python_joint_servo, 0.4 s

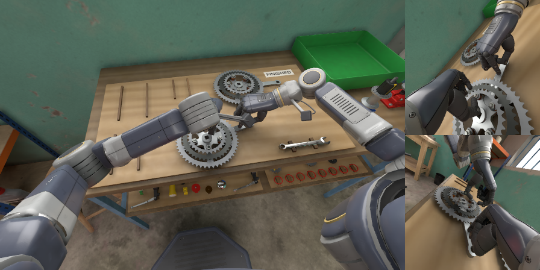R joints 66 67 -89 80 124 -71 -75, 462 -198 31, -3 35 -94, 18 92 34, 0, tips 21 44 81, 17 48 124, 6 44 74, -10 40 66, -23 39 60. L joints 2 57 -69 97 21 -89 56, 457 -101 58, 7 -3 -100, -93 35 -8, 11, tips 18 -29 107, 18 -65 107, 6 -43 74, -10 -40 66, -22 -39 59. Torso joints 508. Base. Camera 101 -11 537, 55 -8 -83, -15 -99 0
right.servo_j([1.147, 1.172, -1.549, 1.392, 2.157, -1.248, -1.313])
right.gripper.move(0.000)
right.move_thumb(0.021, 0.044, 0.081)
right.move_index(0.017, 0.048, 0.124)
right.move_middle(0.006, 0.044, 0.074)
right.move_ring(-0.010, 0.040, 0.066)
right.move_little(-0.023, 0.039, 0.060)
left.servo_j([0.027, 0.988, -1.212, 1.700, 0.369, -1.557, 0.981])
left.gripper.move(0.011)
left.move_thumb(0.018, -0.029, 0.107)
left.move_index(0.018, -0.065, 0.107)
left.move_middle(0.006, -0.043, 0.074)
left.move_ring(-0.010, -0.040, 0.066)
left.move_little(-0.022, -0.039, 0.059)
torso.move(0.508)
base.move(0.000, 0.000, 0.000)

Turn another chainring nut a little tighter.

right.servo_j([1.144, 1.165, -1.561, 1.382, 2.141, -1.242, -1.321])
right.move_index(0.017, 0.044, 0.123)
right.move_middle(0.006, 0.044, 0.075)
right.move_little(-0.022, 0.039, 0.060)
left.servo_j([-0.129, 1.014, -1.186, 1.600, 0.249, -1.795, 1.303])
left.move_index(0.018, -0.066, 0.107)
left.move_middle(0.006, -0.044, 0.074)
left.move_little(-0.021, -0.039, 0.059)
torso.move(0.507)
